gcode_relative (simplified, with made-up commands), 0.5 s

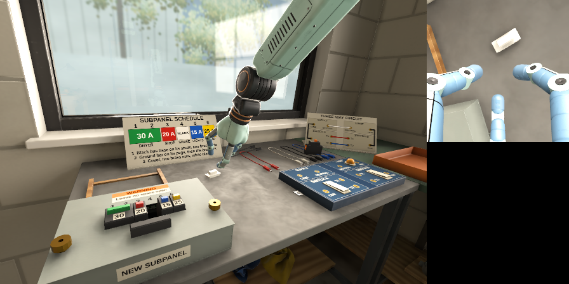R 502 -29 103, 45 2 -89, -78 -49 -40, 43, tips 0 -30 147, 26 15 146, -26 15 147. Base. Camera 59 332 330, 76 -57 -30, -59 -81 5

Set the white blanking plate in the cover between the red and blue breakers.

G91 G1 X34.5 Y-29.7 Z-16.7 A11.2 B1.6 C-22.8 S43.6
